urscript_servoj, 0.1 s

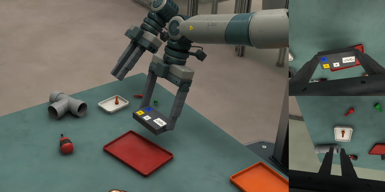R joints 89 31 -101 115 -141 72 -94, 705 -73 102, 70 13 -70, -18 98 0, 21. L joints 100 32 -110 104 74 -72 88, 680 165 79, 33 7 -94, -22 98 0, 109. Torso joints 643. Camera 1130 1082 767, -35 -78 -52, -91 41 0
servoj([1.5573, 0.5411, -1.7555, 2.0012, -2.4676, 1.2505, -1.6459]) # right
rq_move(214) # right
servoj([1.7513, 0.5557, -1.9178, 1.8129, 1.2991, -1.2607, 1.5443]) # left
rq_move(37) # left
set_torso([0.643])

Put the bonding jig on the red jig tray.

servoj([1.5940, 0.6213, -1.7482, 2.1179, -2.4395, 1.2879, -1.6392]) # right
servoj([1.7077, 0.5351, -1.9333, 1.6359, 1.2888, -1.2311, 1.5281]) # left
rq_move(57) # left
